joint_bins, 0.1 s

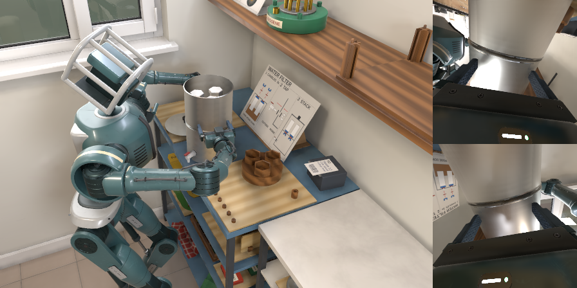R joints 93 2 -114 86 46 32 43, 355 252 202, -29 96 -1, -96 -29 -1, 110. L joints 113 111 -123 89 -9 92 78, 299 439 203, 29 -96 -1, 96 29 0, 110. Torso joints 381. Base. Camera 447 -1115 1108, -5 81 -59, 100 6 0

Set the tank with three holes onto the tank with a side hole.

127 128 128 128 128 128 128 252 128 127 127 127 128 128 127 255 128 128 128 128
